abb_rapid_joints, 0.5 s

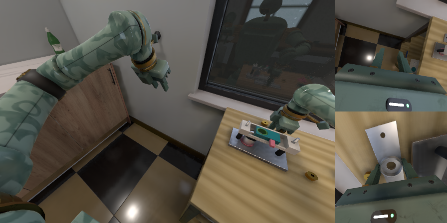R joints 96 28 -80 47 116 -107 -27, 682 -295 13, 0 3 -100, -98 19 1, 57. L joints 103 48 -63 116 115 -119 -85, 562 201 221, 50 -9 -86, -16 -99 1, 37. Torso joints 198. Base. Camera 209 31 437, 69 28 -67, 37 -93 0
T_ROB_R: MoveAbsJ [95.7,28.1,-79.6,46.6,115.8,-106.9,-27.4], vmax, fine, tool0;
T_ROB_R: g_MoveTo 57.1;
T_ROB_L: MoveAbsJ [103.5,47.9,-63.2,116.0,114.9,-118.6,-85.5], vmax, fine, tool0;
T_ROB_L: g_MoveTo 37.0;
Set_torso [197.9];
Set_base [0.0,0.0,0.0];

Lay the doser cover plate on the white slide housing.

T_ROB_R: MoveAbsJ [100.5,29.4,-79.0,49.6,121.1,-114.6,-21.6], vmax, fine, tool0;
T_ROB_R: g_MoveTo 47.1;
